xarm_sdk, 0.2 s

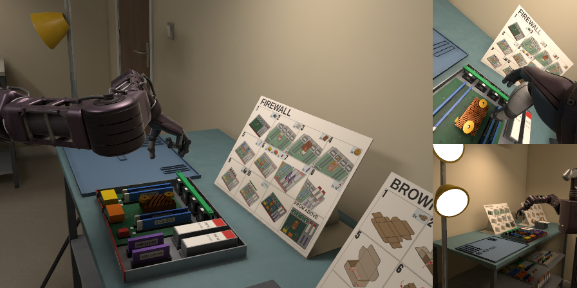R 351 -382 170, 2 4 -100, 75 -66 -1, 60, tips 12 3 104, 20 75 105, 5 76 105, -9 33 56, -18 33 50. Base. Camera -485 -886 554, 86 38 -34, 42 -91 4
arm.set_servo_cartesian([350.8, -382.2, 169.6, -179.4, -2.8, 48.6])
arm.set_gripper_position(636)
arm.move_thumb(12.1, 2.6, 104.1)
arm.move_index(20.0, 75.5, 105.1)
arm.move_middle(4.9, 75.7, 104.9)
arm.move_ring(-8.5, 33.4, 55.5)
arm.move_little(-18.2, 33.2, 49.7)
base.move(0.0, 0.0, 0.0)

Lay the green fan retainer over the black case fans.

finish()
